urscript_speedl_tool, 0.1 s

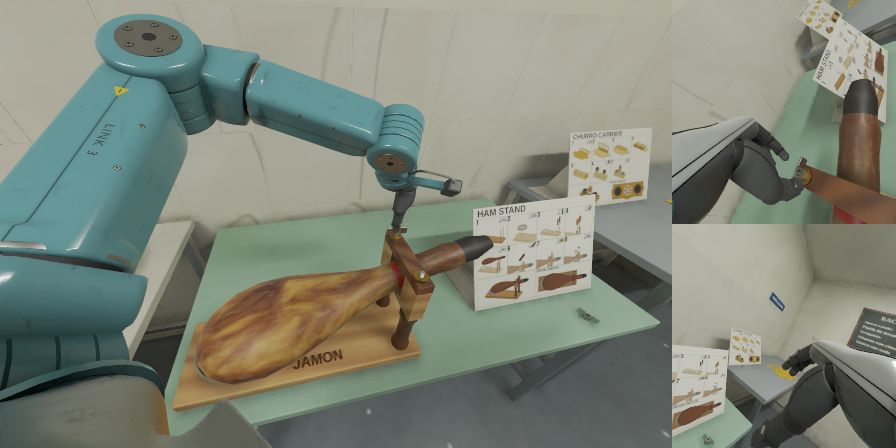R 590 231 119, 25 77 59, 72 -56 42, 90, tips 15 -6 124, 21 99 125, 4 99 125. L 135 292 398, 0 100 0, -40 0 -91, 18, tips 16 -24 124, 15 -71 126, 7 -44 74. Base. Head 33 37. Camera 616, 0 60 80, 100 0 0

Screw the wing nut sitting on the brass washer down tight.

speedl(in_tool([0.000, 0.000, 0.000, 0.00, 0.00, 0.00]), a=5) # right
rq_move(16) # right
set_thumb([0.000, 0.000, 0.000]) # right
set_index([0.000, 0.000, 0.000]) # right
set_middle([0.000, 0.000, 0.000]) # right
speedl(in_tool([0.000, 0.001, 0.086, 0.00, 0.00, 0.00]), a=5) # left
rq_move(207) # left
set_thumb([0.000, 0.000, 0.000]) # left
set_index([0.000, 0.000, 0.000]) # left
set_middle([0.000, 0.000, 0.000]) # left
set_base([0.000, 0.000, 0.00])
set_head([0.00, 0.00])
